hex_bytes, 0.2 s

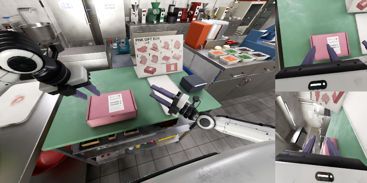R 83 357 350, -76 0 66, 0 100 0, 50. L -213 313 283, 7 91 40, 96 -17 23, 50. Base. Head -15 46. Camera 478, 0 72 70, 100 0 0

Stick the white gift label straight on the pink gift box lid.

8008008008008008009C78DC65C75C8008008009C3800800800800800
